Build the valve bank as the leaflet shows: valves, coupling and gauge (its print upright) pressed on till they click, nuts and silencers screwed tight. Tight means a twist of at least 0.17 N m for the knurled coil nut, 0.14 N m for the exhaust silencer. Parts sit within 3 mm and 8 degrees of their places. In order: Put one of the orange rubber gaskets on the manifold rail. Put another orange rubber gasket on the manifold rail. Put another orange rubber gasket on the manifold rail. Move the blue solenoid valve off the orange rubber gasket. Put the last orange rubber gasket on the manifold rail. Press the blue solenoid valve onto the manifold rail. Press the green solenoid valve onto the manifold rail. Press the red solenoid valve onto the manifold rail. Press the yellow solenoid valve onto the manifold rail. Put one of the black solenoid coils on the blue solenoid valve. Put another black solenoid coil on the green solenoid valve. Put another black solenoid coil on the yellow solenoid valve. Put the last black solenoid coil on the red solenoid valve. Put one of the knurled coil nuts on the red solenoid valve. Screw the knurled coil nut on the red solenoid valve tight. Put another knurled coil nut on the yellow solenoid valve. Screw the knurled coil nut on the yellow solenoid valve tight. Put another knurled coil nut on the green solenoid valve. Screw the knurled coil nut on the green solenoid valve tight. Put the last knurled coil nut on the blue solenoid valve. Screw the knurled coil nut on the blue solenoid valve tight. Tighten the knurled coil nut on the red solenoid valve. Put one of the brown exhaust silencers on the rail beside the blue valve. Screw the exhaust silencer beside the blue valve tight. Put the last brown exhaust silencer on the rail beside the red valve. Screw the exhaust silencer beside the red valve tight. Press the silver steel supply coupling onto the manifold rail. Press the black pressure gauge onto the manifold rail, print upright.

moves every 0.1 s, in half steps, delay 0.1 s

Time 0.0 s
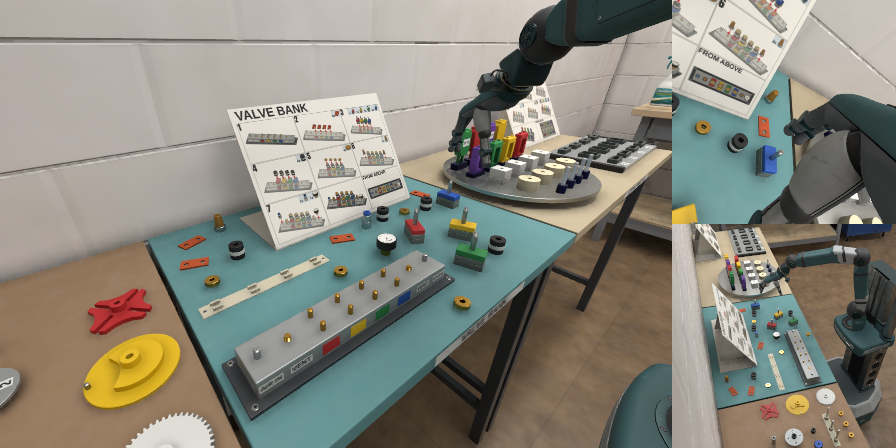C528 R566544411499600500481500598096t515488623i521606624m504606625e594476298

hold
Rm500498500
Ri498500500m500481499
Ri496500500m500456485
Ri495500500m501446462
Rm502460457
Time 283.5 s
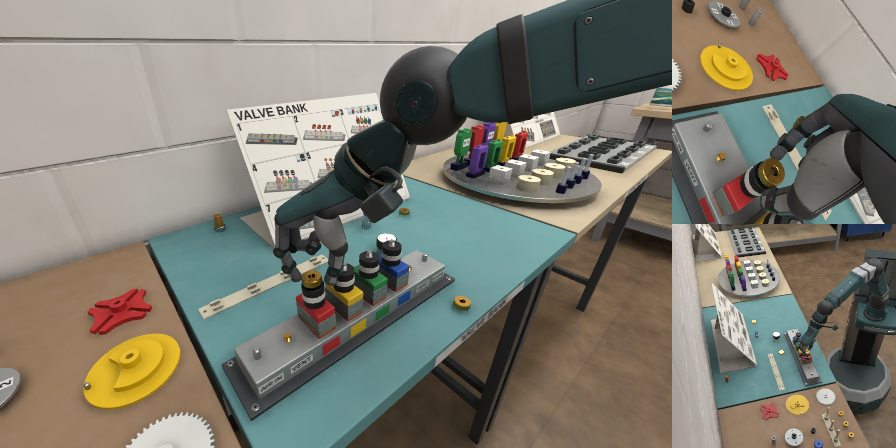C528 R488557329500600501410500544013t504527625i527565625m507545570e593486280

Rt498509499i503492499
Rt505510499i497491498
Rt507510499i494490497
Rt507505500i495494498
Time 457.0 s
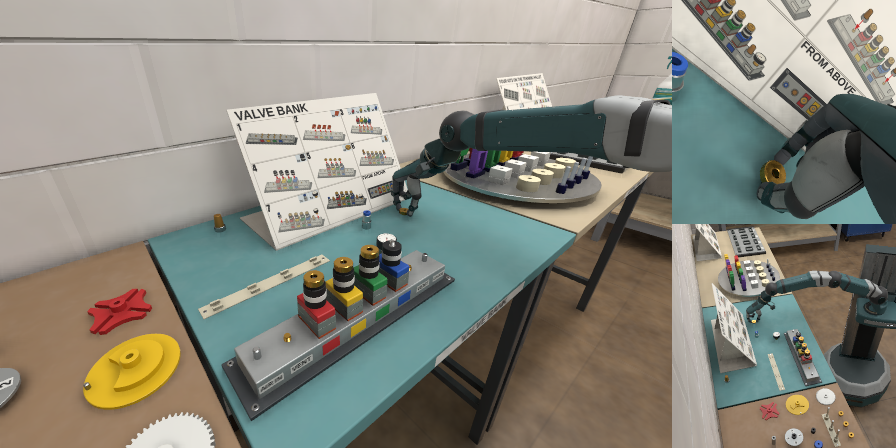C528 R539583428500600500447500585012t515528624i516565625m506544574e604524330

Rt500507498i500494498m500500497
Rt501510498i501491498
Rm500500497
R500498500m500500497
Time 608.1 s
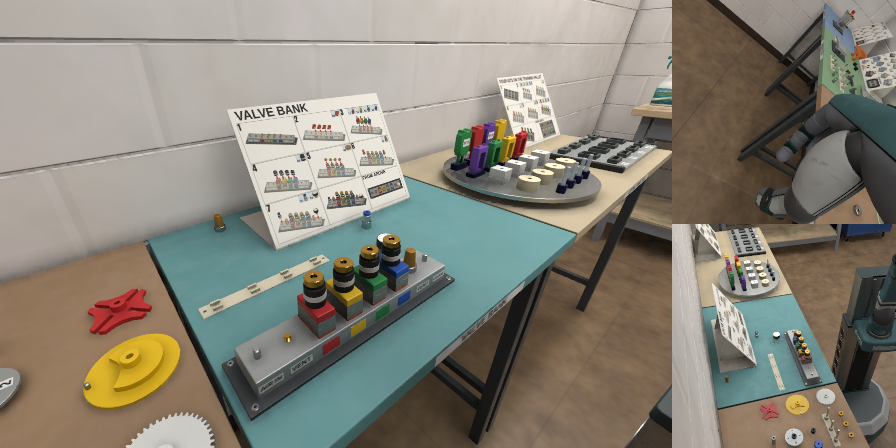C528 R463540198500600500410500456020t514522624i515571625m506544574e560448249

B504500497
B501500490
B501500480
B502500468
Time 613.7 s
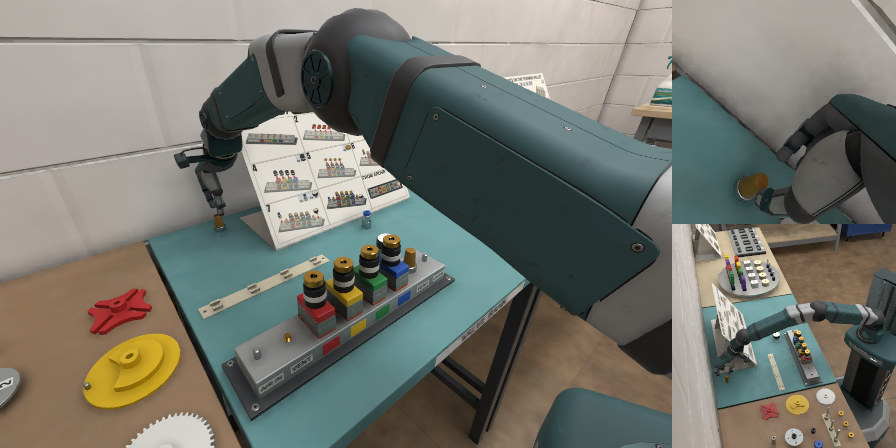C528 R427572413500600499439500579020t514522624i515571625m506544574e501501325

R502500498
R501510494
R502524491
R500532492
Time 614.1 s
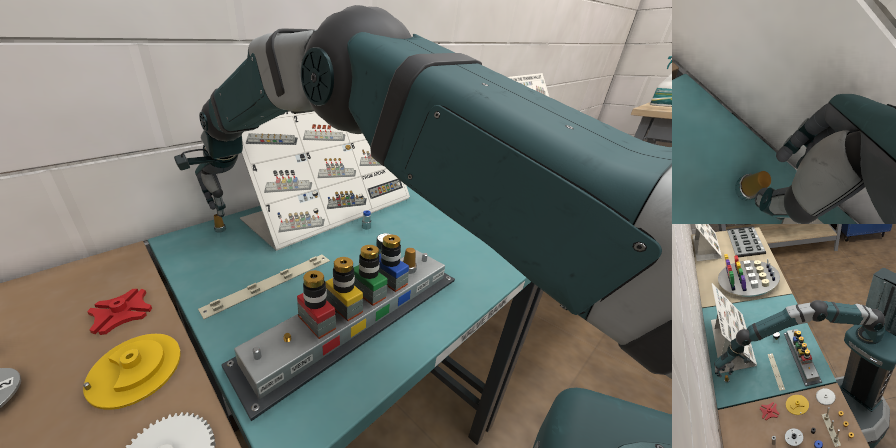C528 R428574412500600499439500579020t514522624i515571625m506544574e501501324

R501534496
R500528498
R500522500
hold
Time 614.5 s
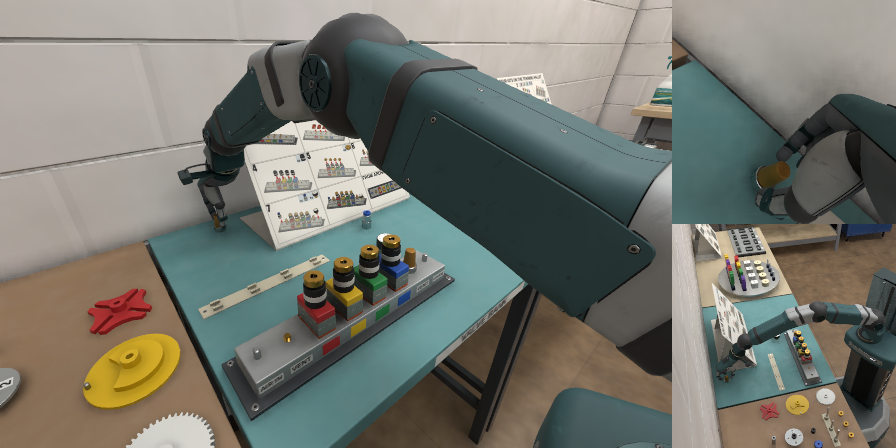C528 R428579412500600499439500579020t514522624i515571625m506544574e501502325

R500504500
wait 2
Rt501505500i500495500
hold
Ri500495500
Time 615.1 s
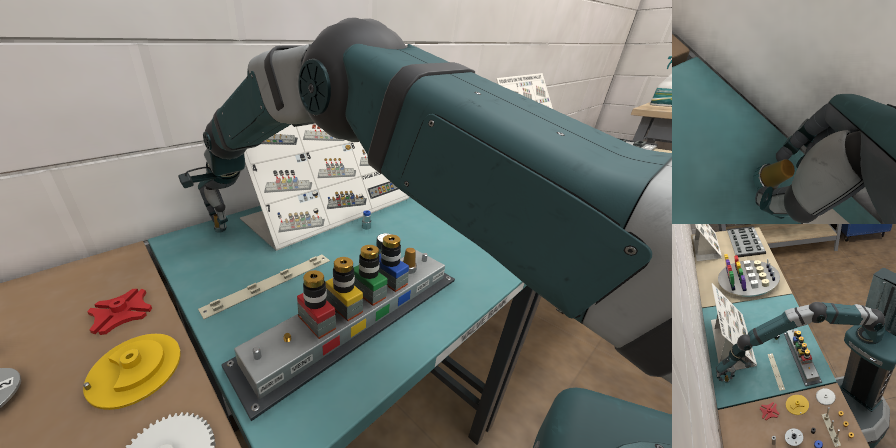C528 R428581412500600499439500579015t515526624i515567625m506543574e501503325

Rt500503500i500495500
Rt500503500i500495500
Ri500495500
Rt500503500i501495500
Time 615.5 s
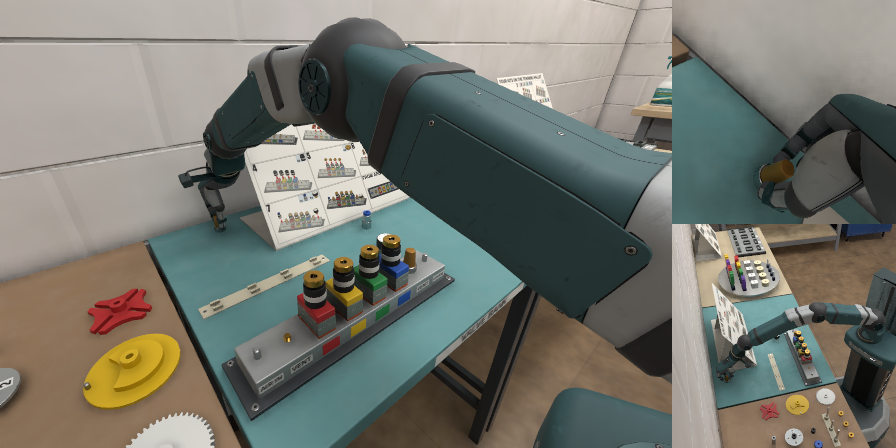C528 R428580412500600499439500579009t515529624i515562626m506543574e501503325

Rt500501501i500499500
Rt500503499i501495498
Rt500508498i501491497m500500497
Rt501511496i502488496
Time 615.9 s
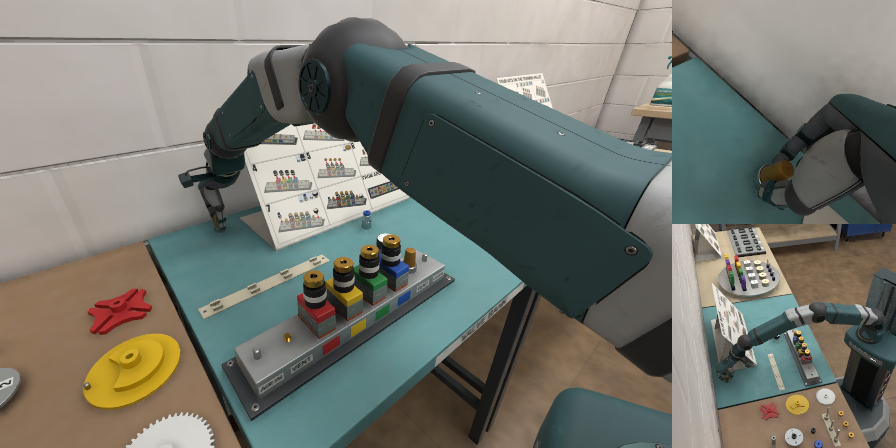C528 R428580412500600499439500579008t515529624i516560625m506544573e501503325

Rt501511497m500500497
Rt501512497m500500497
Rt501511497m500500497
Rm500500497
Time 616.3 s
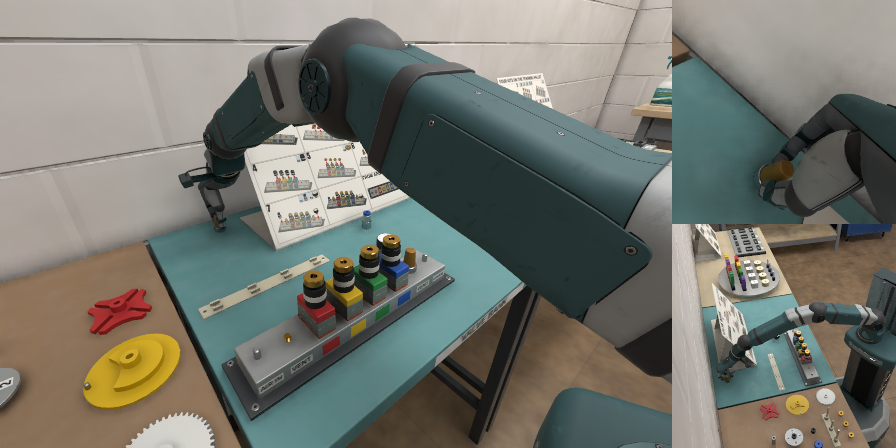C528 R428581412500600499439500579007t515530624i516560625m506544569e501503325

R500498500
R500496500m500500497
R500492500
R502480498m500500497
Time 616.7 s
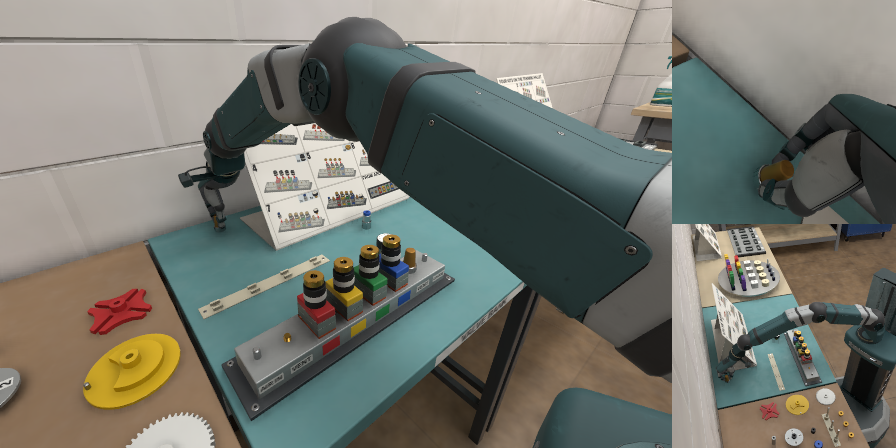C528 R428580412500600499439500579007t515530624i516560625m506544567e501502325

R507460492
R520448477m500501498
R537446453
R554458434
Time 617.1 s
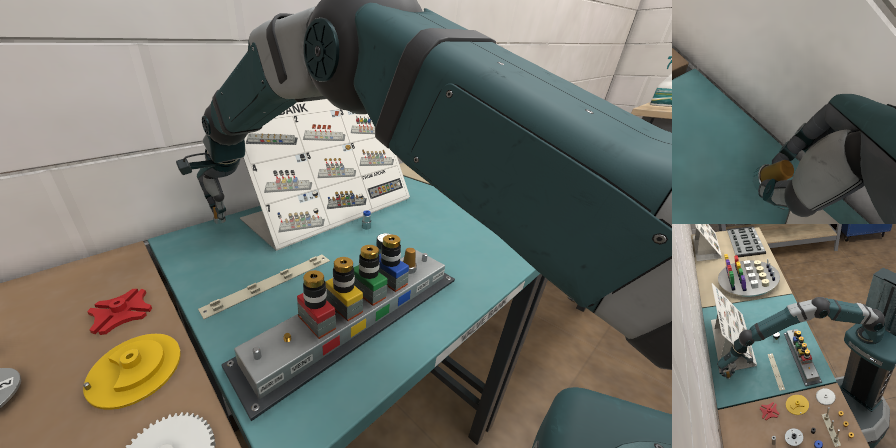C528 R432571407500600500439500579007t515530624i516560625m506545564e504491321

R562472424
R565486421
R565494419
R560498426
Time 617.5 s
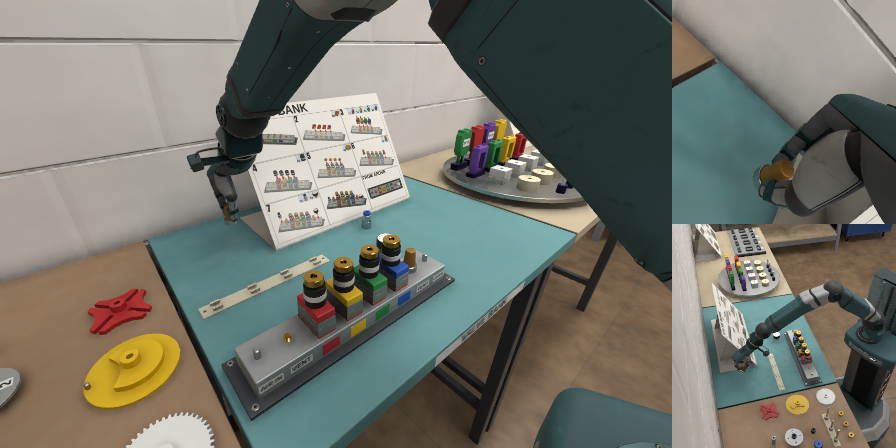C528 R443567393499600500439499579007t515530624i516560625m506545564e511476312

R550500438
R534500458
R516500480
hold
